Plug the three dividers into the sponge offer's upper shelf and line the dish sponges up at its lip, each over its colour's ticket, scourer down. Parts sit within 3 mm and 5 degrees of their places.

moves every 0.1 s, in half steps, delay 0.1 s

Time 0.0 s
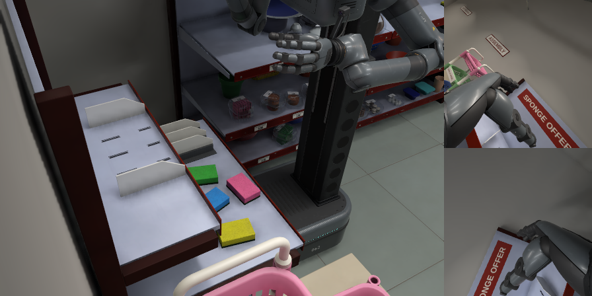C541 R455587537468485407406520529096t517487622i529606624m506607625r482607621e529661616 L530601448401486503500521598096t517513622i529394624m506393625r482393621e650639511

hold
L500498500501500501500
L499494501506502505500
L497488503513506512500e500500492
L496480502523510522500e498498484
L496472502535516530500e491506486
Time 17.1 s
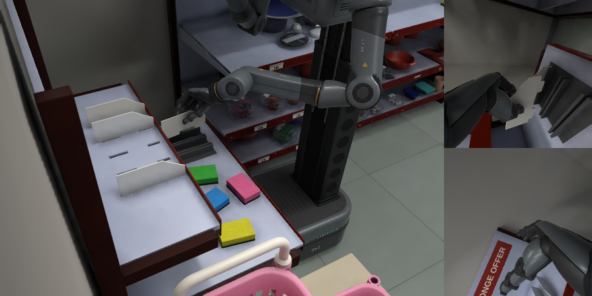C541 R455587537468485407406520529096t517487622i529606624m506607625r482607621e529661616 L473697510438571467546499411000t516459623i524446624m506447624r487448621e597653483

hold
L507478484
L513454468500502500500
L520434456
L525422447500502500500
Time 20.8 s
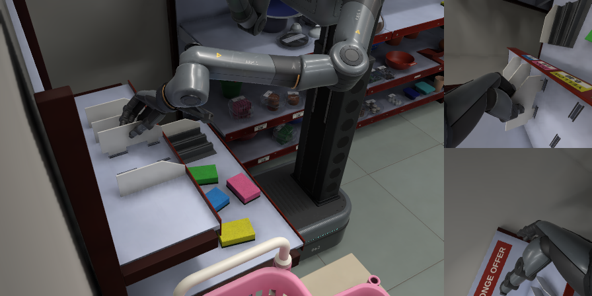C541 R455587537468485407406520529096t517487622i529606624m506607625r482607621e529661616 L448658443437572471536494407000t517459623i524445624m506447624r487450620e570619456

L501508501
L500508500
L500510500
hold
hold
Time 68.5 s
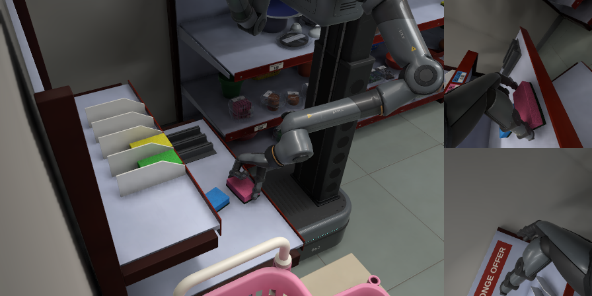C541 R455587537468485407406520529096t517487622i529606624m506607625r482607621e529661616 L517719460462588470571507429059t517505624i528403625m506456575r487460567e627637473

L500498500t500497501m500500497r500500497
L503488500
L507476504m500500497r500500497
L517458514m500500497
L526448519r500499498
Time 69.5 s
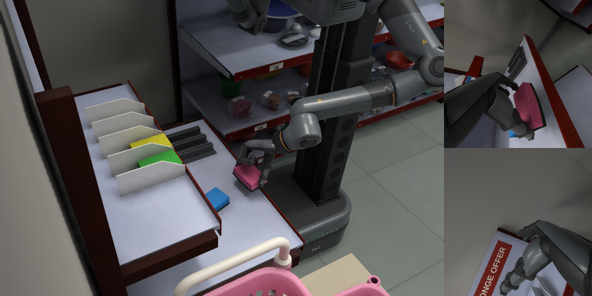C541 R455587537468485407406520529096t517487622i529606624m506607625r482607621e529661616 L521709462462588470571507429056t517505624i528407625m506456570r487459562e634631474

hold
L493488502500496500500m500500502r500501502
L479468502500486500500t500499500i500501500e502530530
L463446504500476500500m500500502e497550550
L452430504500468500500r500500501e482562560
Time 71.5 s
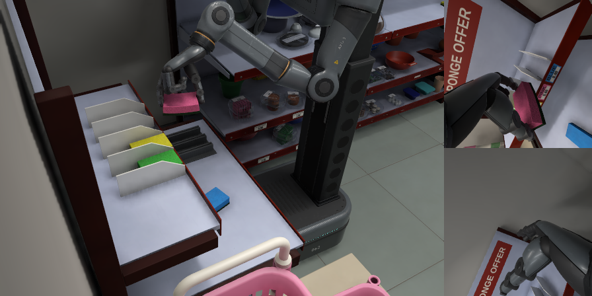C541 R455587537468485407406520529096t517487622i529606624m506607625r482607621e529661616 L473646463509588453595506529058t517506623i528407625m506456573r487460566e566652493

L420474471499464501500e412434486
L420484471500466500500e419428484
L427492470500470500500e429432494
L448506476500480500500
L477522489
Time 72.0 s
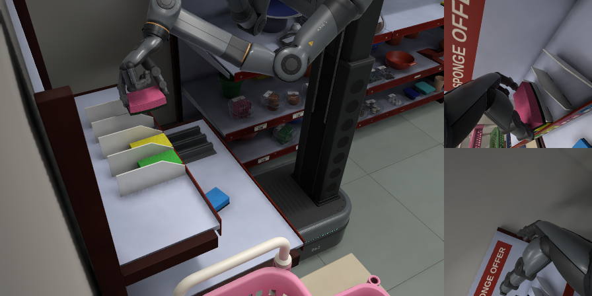C541 R455587537468485407406520529096t517487622i529606624m506607625r482607621e529661616 L453640455524587458580506559058t517505623i528407625m506456573r487460566e542634489

L496528496500500503500e507502493
L503520500
L503510500
L500506500500500500500
L499502501
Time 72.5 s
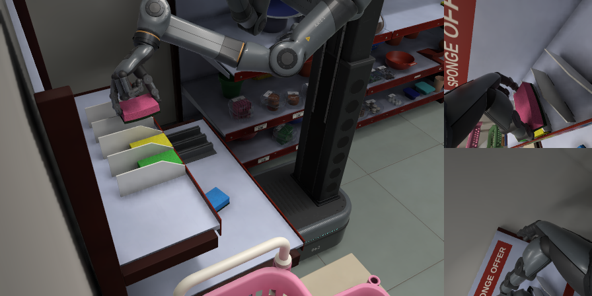C541 R455587537468485407406520529096t517487622i529606624m506607625r482607621e529661616 L450645454525588459578507562058t517505623i528407625m506456573r487460566e541633489

hold
hold
L503506497500502500500
L503518494
L501534496500502500500
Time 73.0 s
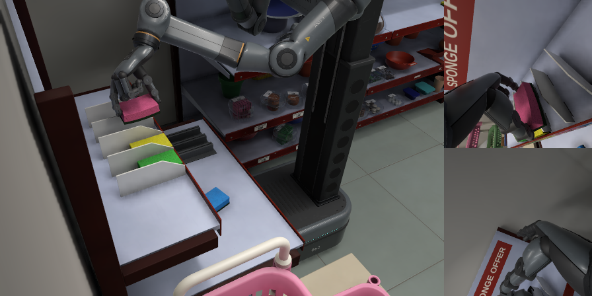C541 R455587537468485407406520529096t517487622i529606624m506607625r482607621e529661616 L450645454525587458578507562058t517505623i528407625m506456573r487460566e542633489

L499548499
L500558500
L500560500
L500546500
L501532501
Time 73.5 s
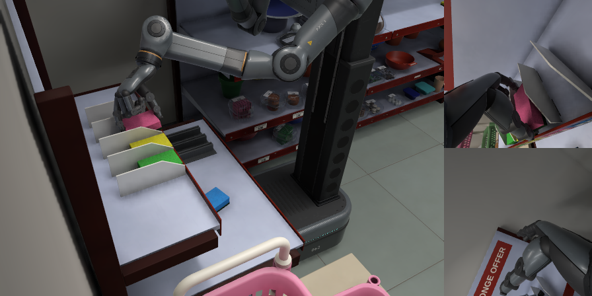C541 R455587537468485407406520529096t517487622i529606624m506607625r482607621e529661616 L450658453525587458579507561058t517505623i528407625m506456573r487460566e545637490

L501516501
hold
hold
hold
hold
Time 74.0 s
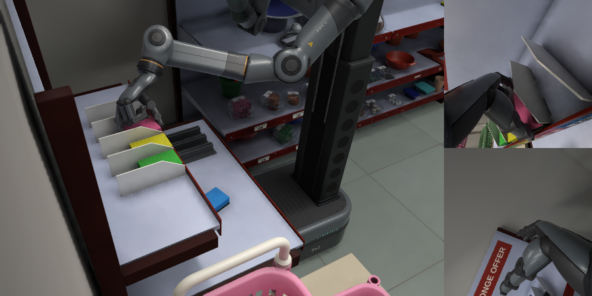C541 R455587537468485407406520529096t517487622i529606624m506607625r482607621e529661616 L450663453525587458579507561058t517505623i528407625m506456573r487460566e546638491

L503502500
L506506500
L503508500t500501500i500498500m500500501
L501506499t501505499i501492500r500500501
L500504500t500507499i501489499m500500502
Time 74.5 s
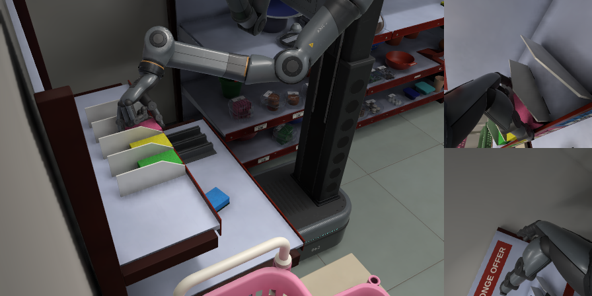C541 R455587537468485407406520529096t517487622i529606624m506607625r482607621e529661616 L451664453525587458579507561058t517506623i528406625m506456573r487460566e546638491

Lt500506499i501491499m500500501
hold
hold
L500498500
L499496499
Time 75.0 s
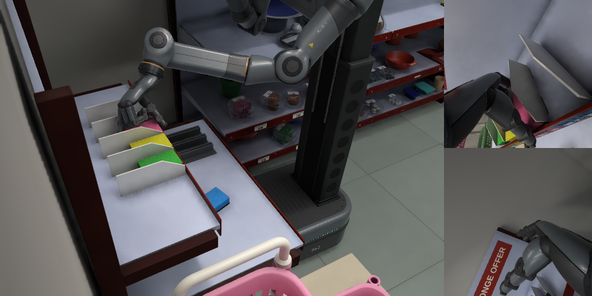C541 R455587537468485407406520529096t517487622i529606624m506607625r482607621e529661616 L451664453525587458579507561071t517513622i529396624m506456575r487460566e546638491

L499490499
L500482500
L503462503
L513446507
L543448521
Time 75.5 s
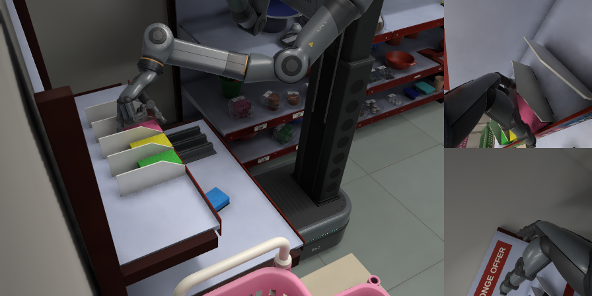C541 R455587537468485407406520529096t517487622i529606623m506607625r482607621e529661616 L451658453525587458579507561071t517513622i529396624m506456575r487460566e546638490

L576462539
L595476548e559546498
L599488550499496499500
L596514544500492497500
L590540538501488499500
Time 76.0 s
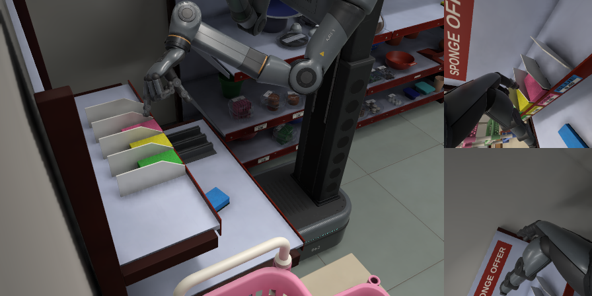C541 R455587537468485406406520529096t517487622i529606624m506607625r482607621e529661616 L473650464524587458578508562071t517513622i529396624m506456575r487460566e562649491

L576566522501486499500
L558584503500484497500
L536596482500484497500
L517602464501486499500e537510499
L507602455500488500500
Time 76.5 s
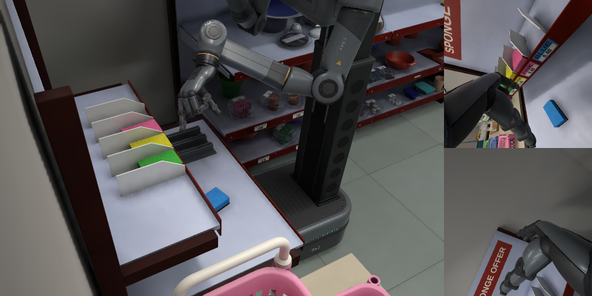C541 R455587537468485407406520529096t517487622i529606624m506607625r482607621e529661616 L488668466530587462571507570071t517513622i529396624m506456575r487460566e575656495

L506602453500488500500
L506600453500488500500
L506598456500488500500
L506588459500488500500
L505574466500492503500
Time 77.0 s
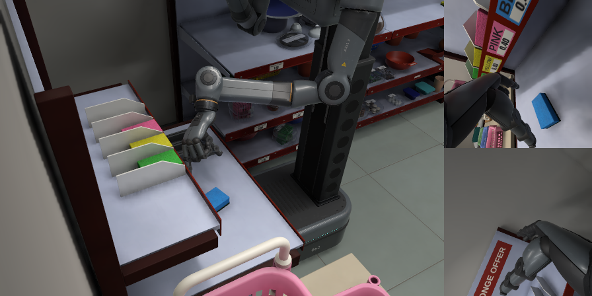C541 R455587537468485407406520529096t517487622i529606624m506607625r482607621e529661616 L491698453535587466561506579071t517513622i529396624m506456575r487460566e578657494

L508554477500496503500
L510536487
L507518493
L503508497
hold
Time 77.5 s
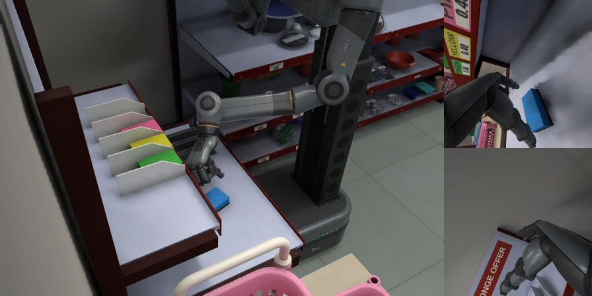C541 R455587537468485407406520529096t517487622i529606623m506607625r482607621e529661616 L492709448536587467558507581071t517513622i529396624m506456575r487460566e578657494

hold
L501500501
hold
L501502499
L503512491
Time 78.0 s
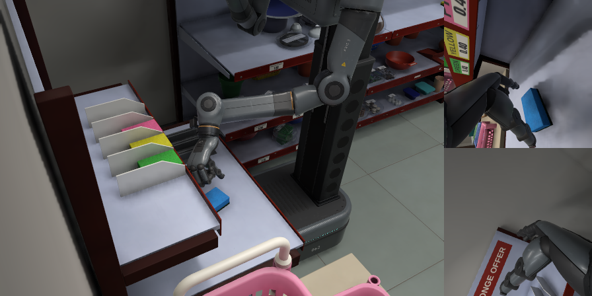C541 R455587537468485407406520529096t517487622i529606624m506607625r482607621e529661616 L492709448535587467558507581071t517513622i529396624m506456575r487460566e578657494

L504524484
L508534483
L512538484
L512532490
L510522493
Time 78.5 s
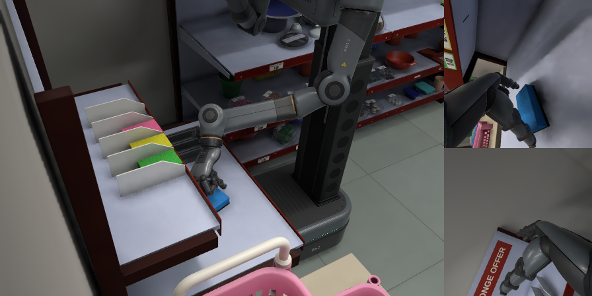C541 R455587537468485407406520529096t517487622i529606624m506607625r482607621e529661616 L494717444536587467558507581071t517513622i529396624m506456575r487460566e578656494

L504512496
hold
hold
Lt500494502i499503501
Lt500491502i499505501
hold
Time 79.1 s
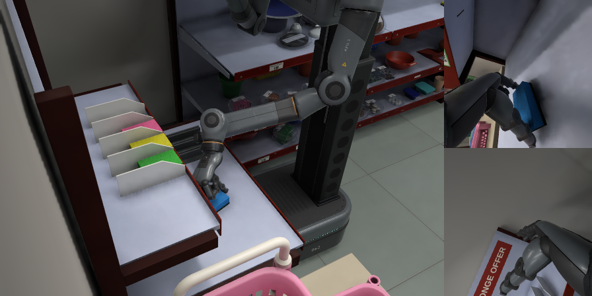C541 R455587537468485407406520529096t517487622i529606624m506607625r482607621e529661616 L495719444535587467558507581067t517511623i529398625m506456575r487460566e579656494

Li500504500
Li500501499
Li500499499
Li500498498
hold
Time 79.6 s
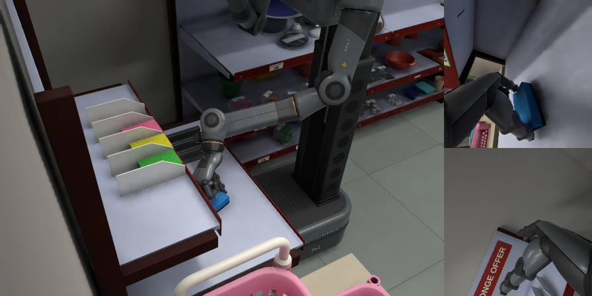C541 R455587537468485407406520529096t517487622i529606624m506607625r482607621e529661616 L495719444535587467558507581058t517505623i528406627m506456575r487460566e579656494

hold
Lt500495501i500499500
L500498500t500492501i500502501m500500497r500500498
L499488501t500494501r500500497e503496491
L496474504t501495500m500500497
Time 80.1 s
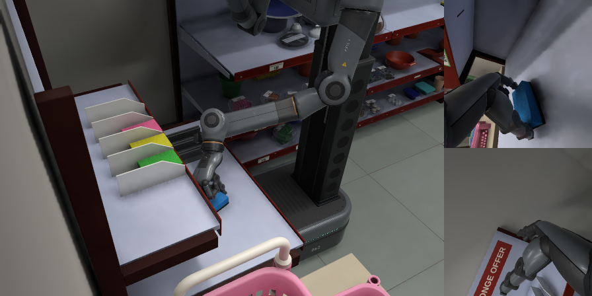C541 R455587537468485407406520529096t517487622i529606624m506607625r482607621e529661616 L495719444535587467558507581055t516501624i528402625m506456573r487459565e579656493

L486456515m500500497r500500497
L478446523t500497500i500503500
L484462517m500500498
Lt500499500i500502500
Lm500500501
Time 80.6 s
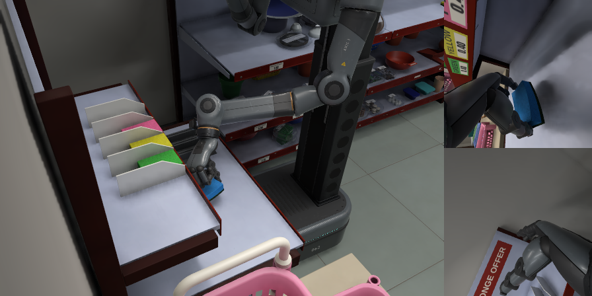C541 R455587537468485407406520529096t517487622i529606624m506607625r482607621e529661616 L492709447535588467558507581053t517499624i528404625m506456570r487459562e578656493

L500500500r500500501
Li500501500m500500502r500500502
L499488504500502500500
L496466513m500500502
L495442523500504500500r500500501
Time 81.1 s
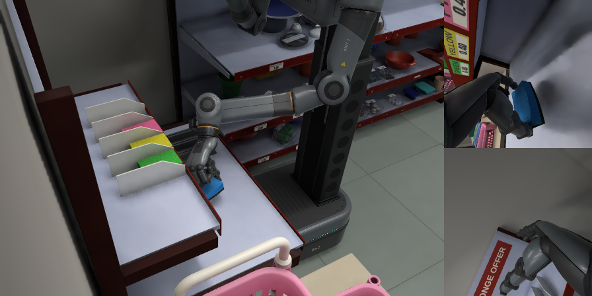C541 R455587537468485407406520529096t517487622i529606624m506607625r482607621e529661616 L491707448535588467559507580054t517500624i528403625m506456571r487459564e578656493

L494422533500506500500
L494410538499506499500r500500501
L494406538500506497500t500499500
L491406538501506499500
L491406538500506500500m500500501e482494496
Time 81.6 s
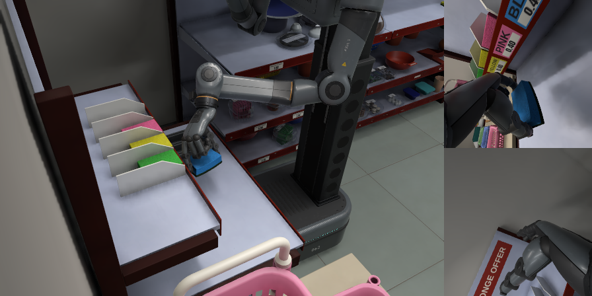C541 R455587537468485407406520529096t517487622i529606624m506607625r482607621e529661616 L490685457533587465563507577054t517500624i528403625m506456573r487459565e577656495

L488406539500508500500e473490494
L483406536499508499500
L473410535499508499500
L461412532501508499500
L446418528501508499500
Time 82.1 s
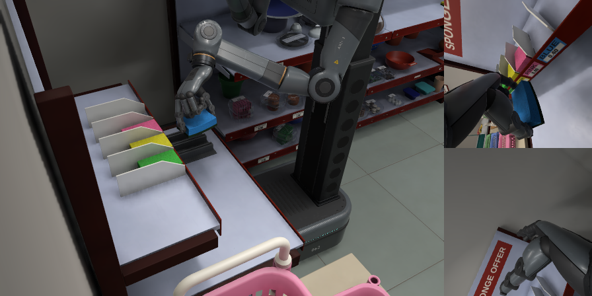C541 R455587537468485407406520529096t517487622i529606624m506607625r482607621e529661616 L485662466531587462568507573055t517501623i528403625m506456574r487459565e570654494

L434428523500508500500
L423440515500508500500
L413452508500510500500
L407466503500510500500
L402478499500508500500
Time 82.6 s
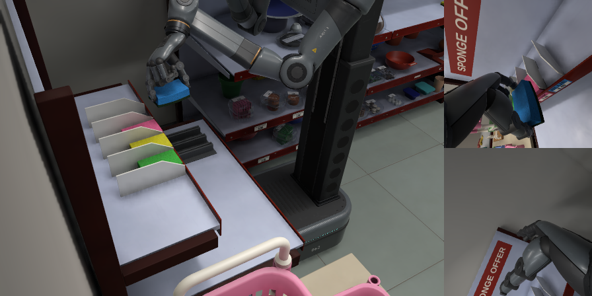C541 R455587537468485407406520529096t517487622i529606624m506607625r482607621e529661616 L466644471529587460574506567055t517501623i528403625m506456574r487459565e549643495

L408488493500508503500
L418494491500508503500
L440506490
L472522495
L493528499
